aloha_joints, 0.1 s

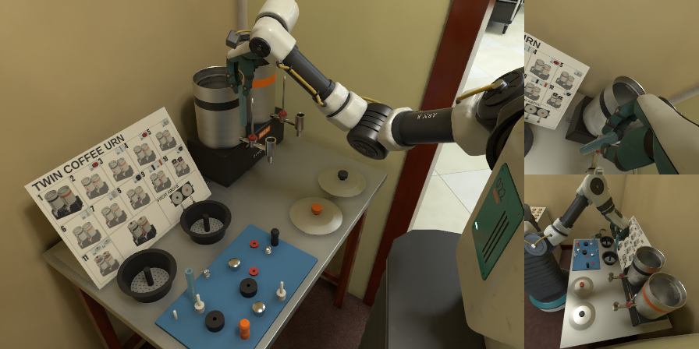R joints 35 39 99 20 -102 31, 508 -489 378, 0 0 -100, 82 -57 0, 9, tips 14 35 124, 23 59 125, 6 60 125, -10 43 56, -22 42 51. Torso joints 449. Base. Camera 249 350 833, 18 -75 -64, -97 -24 1
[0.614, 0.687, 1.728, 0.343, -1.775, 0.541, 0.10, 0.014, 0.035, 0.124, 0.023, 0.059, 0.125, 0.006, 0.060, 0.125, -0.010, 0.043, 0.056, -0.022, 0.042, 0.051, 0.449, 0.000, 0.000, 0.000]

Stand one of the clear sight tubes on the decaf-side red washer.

[0.682, 0.747, 1.580, 0.247, -1.792, 0.675, 0.00, 0.015, 0.046, 0.121, 0.022, 0.054, 0.124, 0.005, 0.054, 0.122, -0.010, 0.043, 0.056, -0.021, 0.041, 0.051, 0.450, 0.000, 0.000, 0.000]
